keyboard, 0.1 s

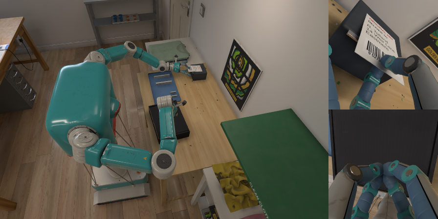R 42 864 651, 18 90 39, -42 43 -80, 1, tips 0 -7 123, 7 0 123, 0 7 123, -8 0 123. L 194 974 1187, 99 14 5, 14 -99 3, 0, tips 0 5 122, 86 0 117, 0 -4 122, -83 0 119. Base. Camera 1058, 0 78 62, 100 0 0

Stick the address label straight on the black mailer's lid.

R> x1 ring -1 0 0 L> a3 r5 ring 1 0 1
